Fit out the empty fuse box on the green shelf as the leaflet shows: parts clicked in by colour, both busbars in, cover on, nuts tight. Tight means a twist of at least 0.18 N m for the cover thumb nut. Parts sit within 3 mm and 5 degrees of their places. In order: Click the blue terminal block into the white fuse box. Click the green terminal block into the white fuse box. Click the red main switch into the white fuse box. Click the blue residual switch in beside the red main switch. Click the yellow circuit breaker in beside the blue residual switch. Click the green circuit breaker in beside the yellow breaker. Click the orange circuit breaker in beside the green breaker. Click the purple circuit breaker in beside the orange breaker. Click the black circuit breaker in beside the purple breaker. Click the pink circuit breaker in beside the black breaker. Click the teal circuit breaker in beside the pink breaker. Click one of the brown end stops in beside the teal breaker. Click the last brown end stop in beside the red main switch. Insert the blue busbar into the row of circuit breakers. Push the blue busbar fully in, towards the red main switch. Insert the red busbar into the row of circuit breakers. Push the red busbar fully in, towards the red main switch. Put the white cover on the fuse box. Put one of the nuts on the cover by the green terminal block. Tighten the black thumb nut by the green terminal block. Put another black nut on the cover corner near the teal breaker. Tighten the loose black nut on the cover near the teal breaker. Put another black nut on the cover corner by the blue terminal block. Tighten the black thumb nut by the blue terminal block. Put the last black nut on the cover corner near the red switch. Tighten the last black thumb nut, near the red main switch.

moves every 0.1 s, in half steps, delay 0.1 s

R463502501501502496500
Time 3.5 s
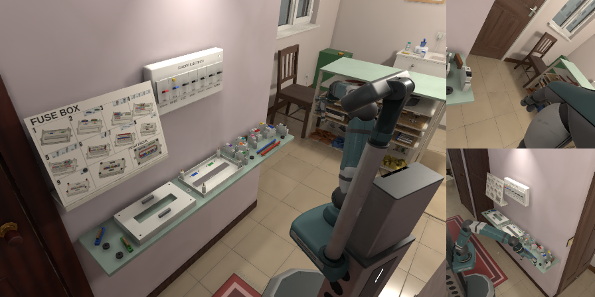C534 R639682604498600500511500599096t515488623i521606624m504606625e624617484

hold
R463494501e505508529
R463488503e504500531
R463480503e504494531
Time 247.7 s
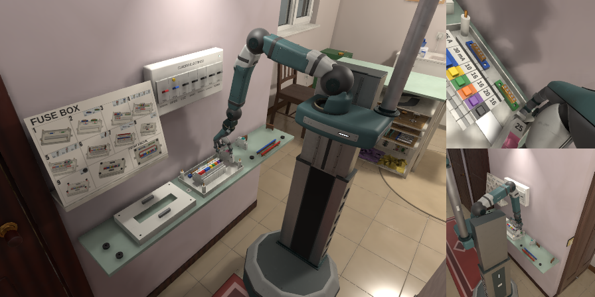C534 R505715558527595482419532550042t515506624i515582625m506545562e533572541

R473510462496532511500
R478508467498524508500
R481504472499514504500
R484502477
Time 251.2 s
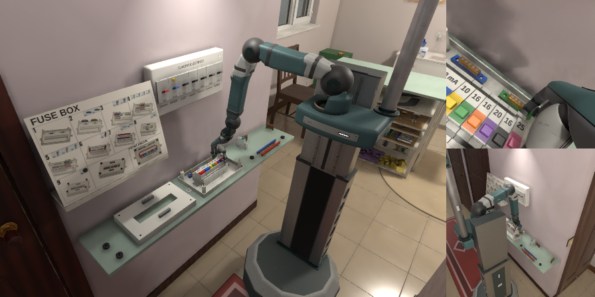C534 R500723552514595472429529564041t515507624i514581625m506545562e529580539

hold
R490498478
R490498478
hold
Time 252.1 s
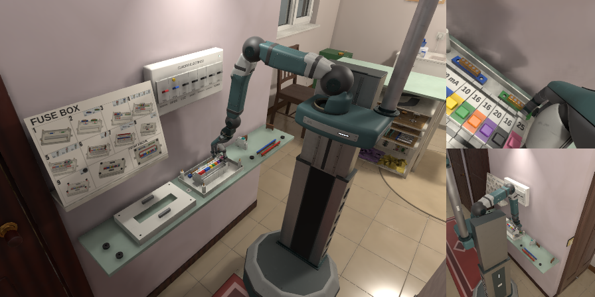C534 R500722552514595472429530564041t515507624i514581626m506545562e529579538

R489494482
R487496481
hold
R488500479
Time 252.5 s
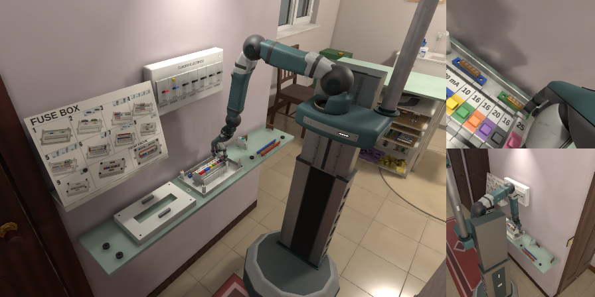C534 R500720552514595472430530564041t515507624i514581626m506545562e529577538

hold
hold
R488506479509500508500
R488510477511500514500
R488512475510502512500
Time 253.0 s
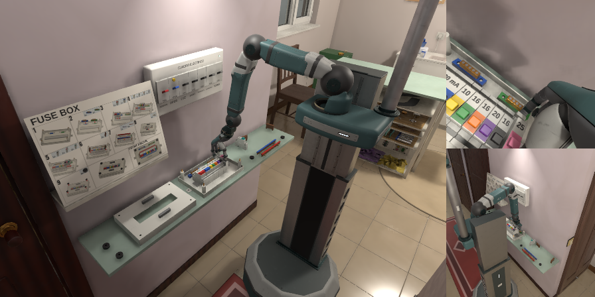C534 R500720552512596473429527565041t515507624i514581626m506545562e529578538

R487512475
R486512477
R486510477
R486508477
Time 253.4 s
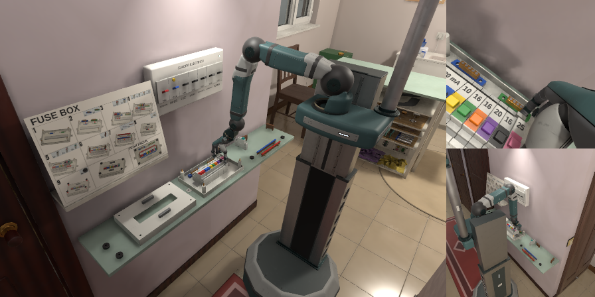C534 R500722552506597476427521566041t515507624i514581626m506545562e529580538

hold
hold
hold
R486514477
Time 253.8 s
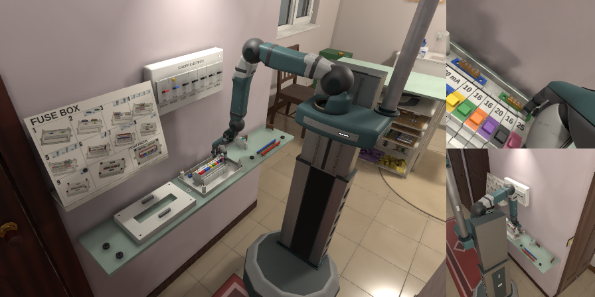C534 R500723552506597476428521566041t515507624i514581626m506545562e529581538

R486522477
R486526477
R488532477
Rt502527499i503478496
